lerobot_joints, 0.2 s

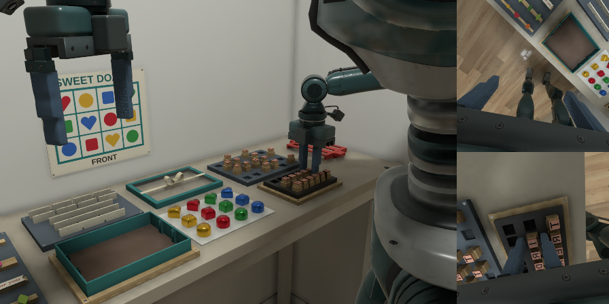R joints -43 47 18 119 47 -79 -51, 212 -426 40, 0 0 -100, -87 49 0, 27. L joints 88 47 -83 120 -89 95 -107, 384 162 295, 0 0 -100, 0 -100 0, 110. Torso joints 508. Base. Camera 91 515 398, 32 -89 -32, -94 -34 -1
{"right_j1.pos": -43.5, "right_j2.pos": 46.8, "right_j3.pos": 18.1, "right_j4.pos": 118.7, "right_j5.pos": 46.7, "right_j6.pos": -78.9, "right_j7.pos": -51.3, "right_grip.pos": 24, "left_j1.pos": 87.6, "left_j2.pos": 46.9, "left_j3.pos": -83.1, "left_j4.pos": 119.8, "left_j5.pos": -88.9, "left_j6.pos": 95.2, "left_j7.pos": -107.2, "left_grip.pos": 100, "t1.pos": 507.9, "forward.pos": 0.0, "left.pos": 0.0, "turn_left.pos": 0.0}

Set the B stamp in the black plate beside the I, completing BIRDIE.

{"right_j1.pos": -43.6, "right_j2.pos": 48.1, "right_j3.pos": 20.4, "right_j4.pos": 120.5, "right_j5.pos": 48.8, "right_j6.pos": -81.4, "right_j7.pos": -50.5, "right_grip.pos": 24, "left_j1.pos": 87.6, "left_j2.pos": 46.9, "left_j3.pos": -83.1, "left_j4.pos": 119.7, "left_j5.pos": -88.9, "left_j6.pos": 95.2, "left_j7.pos": -107.2, "left_grip.pos": 100, "t1.pos": 507.9, "forward.pos": -0.1, "left.pos": 0.0, "turn_left.pos": 0.0}
